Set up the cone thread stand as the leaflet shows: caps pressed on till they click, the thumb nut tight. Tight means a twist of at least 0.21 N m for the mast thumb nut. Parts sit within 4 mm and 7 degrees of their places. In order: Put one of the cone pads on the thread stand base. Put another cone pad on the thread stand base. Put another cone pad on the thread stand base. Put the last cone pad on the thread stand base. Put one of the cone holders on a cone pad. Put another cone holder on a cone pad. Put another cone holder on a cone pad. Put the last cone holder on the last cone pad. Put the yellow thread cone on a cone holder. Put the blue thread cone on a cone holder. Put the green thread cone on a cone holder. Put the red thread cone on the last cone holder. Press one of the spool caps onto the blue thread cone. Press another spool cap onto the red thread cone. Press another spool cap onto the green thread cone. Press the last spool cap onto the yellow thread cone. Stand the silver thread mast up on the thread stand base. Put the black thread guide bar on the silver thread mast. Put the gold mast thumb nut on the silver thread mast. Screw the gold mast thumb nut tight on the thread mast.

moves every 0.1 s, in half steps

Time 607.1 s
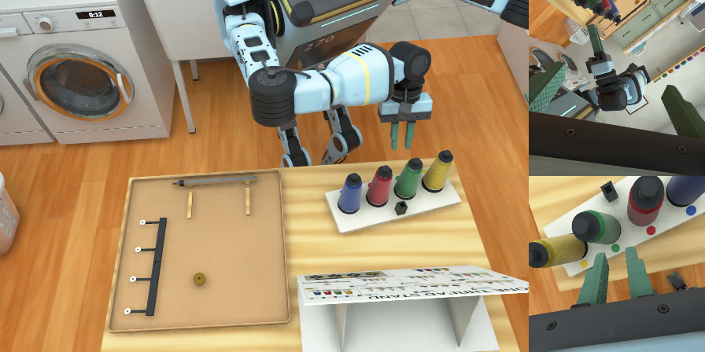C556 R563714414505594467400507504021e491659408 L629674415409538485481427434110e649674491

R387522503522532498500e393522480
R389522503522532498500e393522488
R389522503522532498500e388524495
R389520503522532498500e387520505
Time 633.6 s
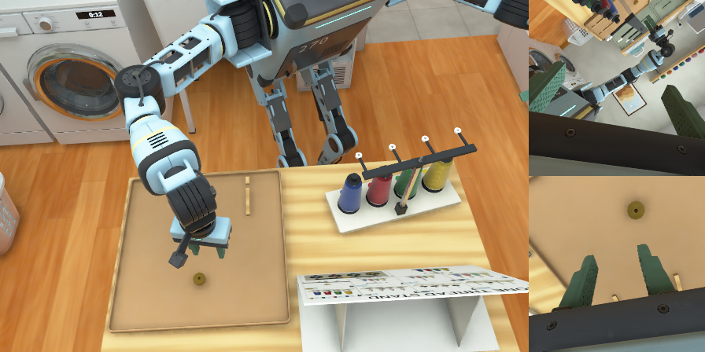C556 R451720349500600499401500513046e419665419 L626674416409538484481427434110e645674492

R430570476502470500500
R451580484502472500500
R475574492500476500500e502518494
R490550497500484500500e504510494
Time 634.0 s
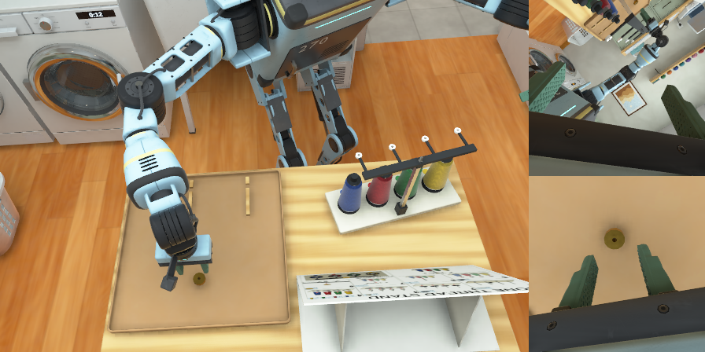C556 R442735346500600500400500494046e419670418 L626674415409538484481427434110e645674492

R498522500e502504498
hold
hold
hold
R502504500500510500500
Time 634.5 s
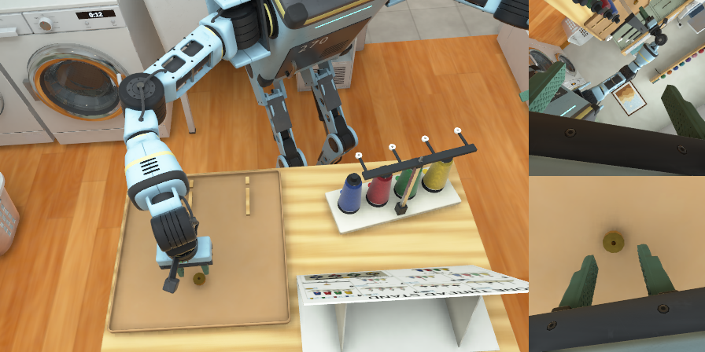C556 R442737346500600500400500493046e419671418 L626674416409538484481427434110e645674492

R504512500500520500500
R504528502500524500500
R504542502500524500500
R504552502500516500500
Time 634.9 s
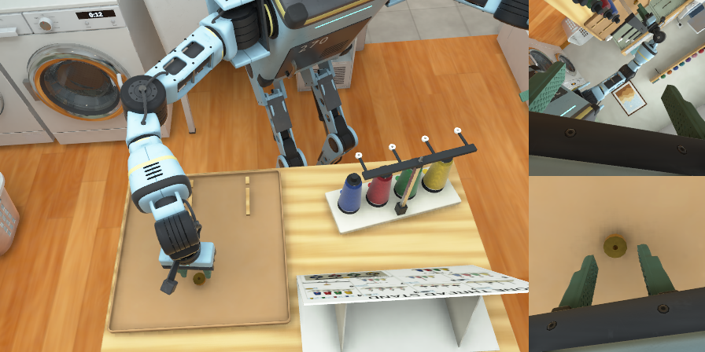C556 R442742346500600500400500509046e420672418 L626674416409538484481427434110e645674492

R502552500
R500532500
R498510500
hold
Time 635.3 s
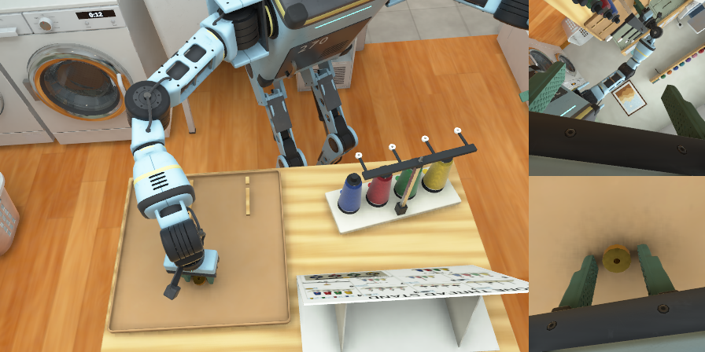C556 R442750346500600500401500512046e421675417 L626674416409538484481427434110e645674492

hold
R500500500500500500460
R500500500500500500460
R500500500500500500460
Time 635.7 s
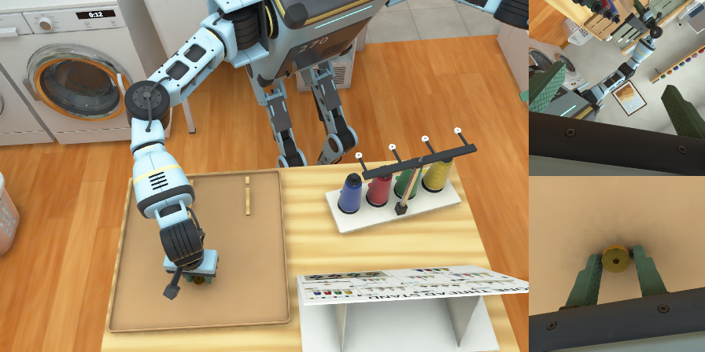C556 R442750346500600500401500512030e421675417 L626674416409538484481427434110e645674492

R500500500500500500470
R500496500
R500484500
R500470500
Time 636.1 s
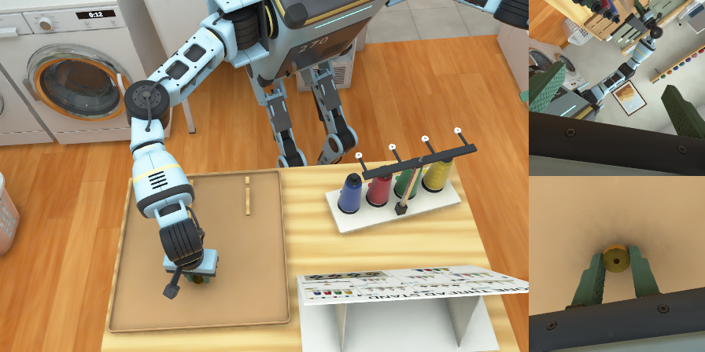C556 R442748346500600500401500512028e421674417 L626674416409538484481427434110e645674492

R500466500
R502468500
R500480500
hold
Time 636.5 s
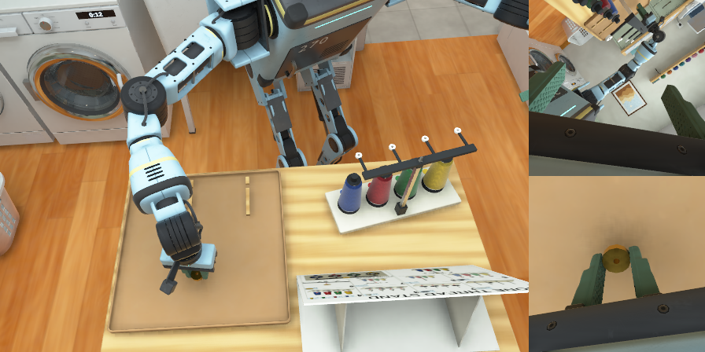C556 R442742346500600500401500512028e420673418 L626674416409538484481427434110e645674492

R500500500
hold
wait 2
R512494501500490500500
R526488502500478500500
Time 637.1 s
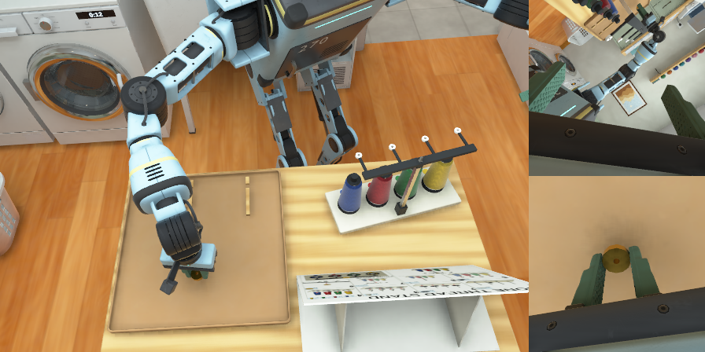C556 R443742346500600500400500509028e420672418 L626674416409538484481427434110e645674492

R538482505500470500500
R544480505500464500500
R546478506500462500500e511486493
R546478506500462500500e513482493
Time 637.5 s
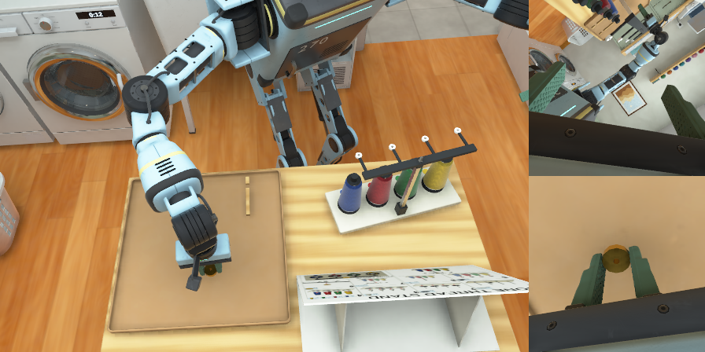C556 R452738347500600500401500484028e422671416 L626674416409538484481427434110e645674491

R544478505500462500500
R546478506502462500500
R546480506502462500500
R546478504500462498500
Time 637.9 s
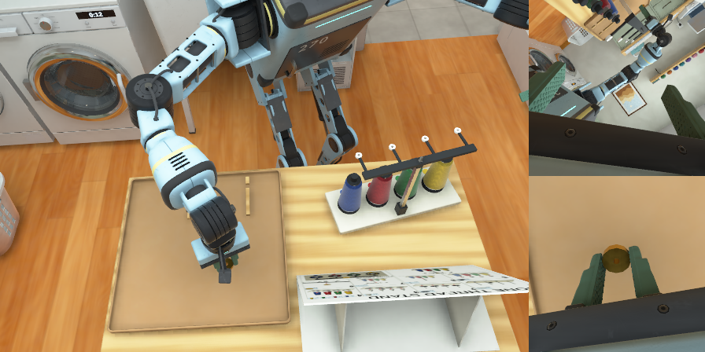C556 R462733348500600500410500456028e425668415 L626674416409538484481427434110e645674492

R544478505500462500500
R544478505500464500500
R546478506500464500500
R546478506500462500500
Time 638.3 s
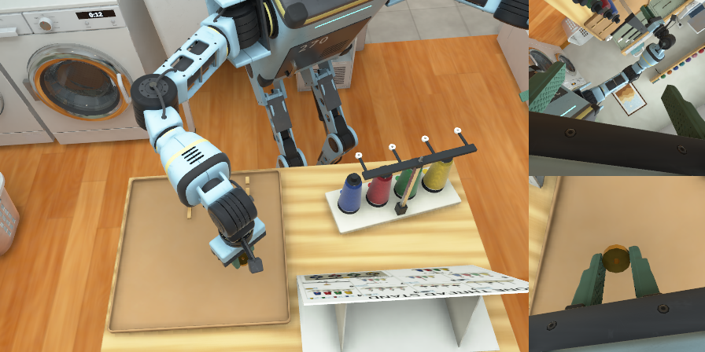C556 R472728349500600500426500433028e429667413 L626674416409538484481427434110e645674492

R546480506502462500500
R544480505502462500500
R546478506500462500500
R546478506500462500500
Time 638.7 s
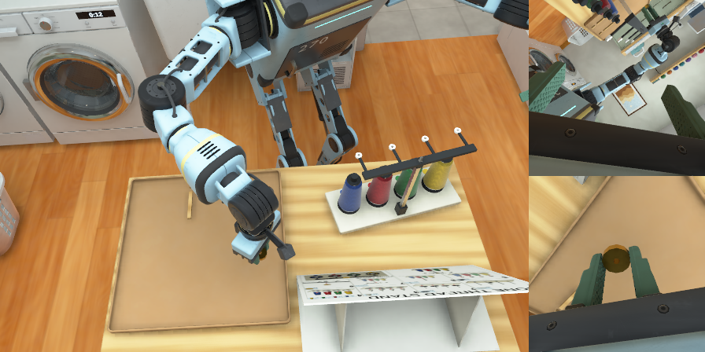C556 R482724351500600500449500414028e434665410 L626674416409538484481427434110e645674492

R546480506500462500500
R546480506500462500500e529484492
R546478506500462500500
R544476503500462500500
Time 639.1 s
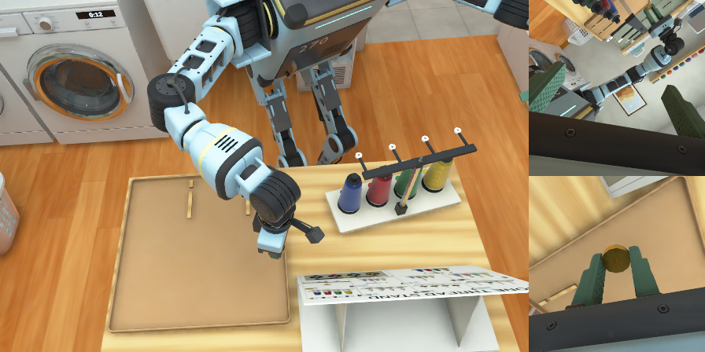C556 R492719352500600500475500403028e440662408 L626674416409538484481427434110e645674491

R546476506502462500500
R544480507502462500500
R546480508500462500500
R544478507500464500500
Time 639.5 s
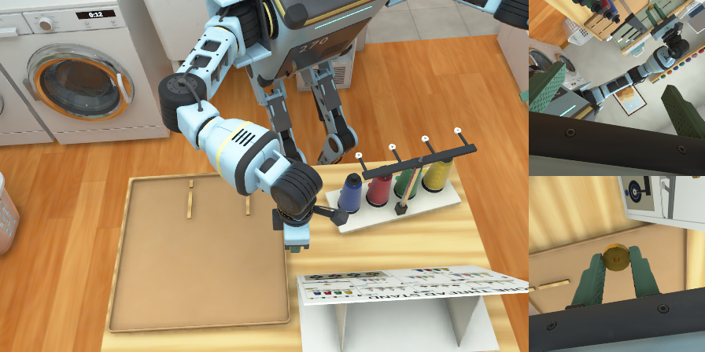C556 R501715353500600500504500400028e446660406 L626674416409538484481427434110e645674491

R543478509500462500500
R543478511500462500500
R543478513500462500500
R539480513500466500500
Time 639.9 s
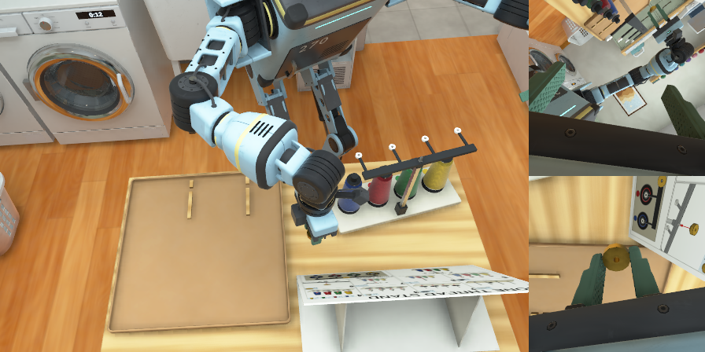C556 R511710356500600500532500405028e452659405 L626674416409538484481427434110e645674491

R525488508500478500500
hold
hold
hold
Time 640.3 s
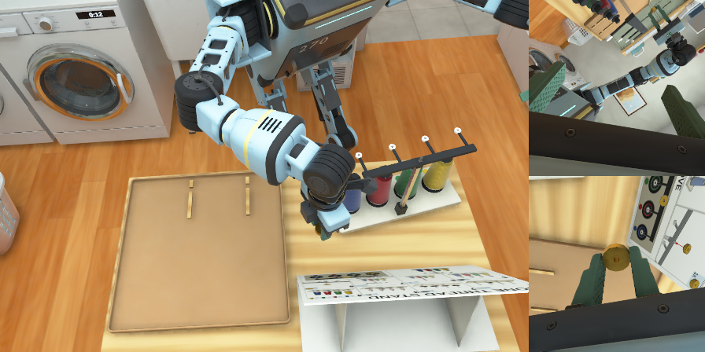C556 R514708357500600500542500409028e454658405 L626674416409538484481427434110e645674491

R517492507500484500500
R535482513500468500500
R545476518500462502500
R541478519502462502500e532482501
